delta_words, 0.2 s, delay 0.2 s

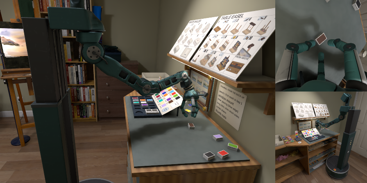R 338 463 944, -2 84 -54, -89 -27 -38, 39, tips 0 -27 153, 25 15 153, -24 14 153. Base. Camera 1361, 1 32 95, 100 -3 0

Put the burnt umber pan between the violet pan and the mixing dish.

R left 1 down 13 near 12 tipaway 0 open 3t500497500i500500500m498501500 B500500500
